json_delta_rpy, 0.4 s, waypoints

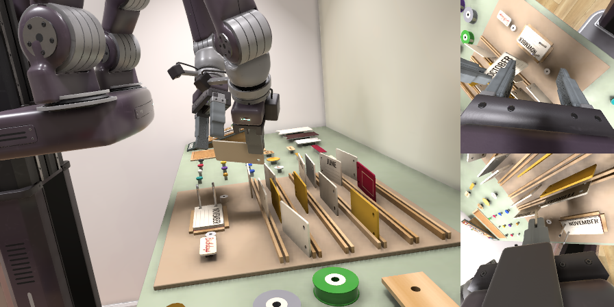R 363 -172 140, 6 52 -85, -36 -78 -51, 2. L 277 -79 150, -14 -52 -84, -44 80 -42, 70. Base. Camera 275 -832 292, 5 97 -23, 99 -9 -12

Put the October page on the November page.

{"right": {"position": {"x": -19.4, "y": 46.1, "z": 1.9}, "rotation": {"roll": 6.9, "pitch": -7.5, "yaw": 11.0}, "grip": 0.00}, "left": {"position": {"x": 6.7, "y": 17.1, "z": 4.6}, "rotation": {"roll": -8.4, "pitch": -12.4, "yaw": -9.2}}, "base": {"forward": -0.1, "left": 0.1, "turn_left": 0.0}}
